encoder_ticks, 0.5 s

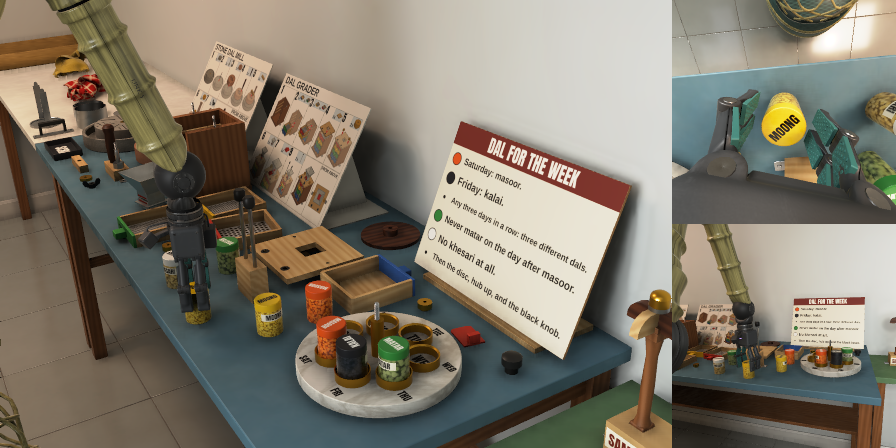R joints 155 -6 2 135 14 -20 12, 516 -187 55, 0 0 -100, 35 94 -1, 70. Torso joints 523. Base. Camera 176 -1436 757, 41 81 -41, 88 -47 -4
3815,1975,2069,3589,2207,1816,2181,70,523,0,0,2048

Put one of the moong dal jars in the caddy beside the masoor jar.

3814,1975,2068,3589,2207,1816,2181,41,523,0,0,2048
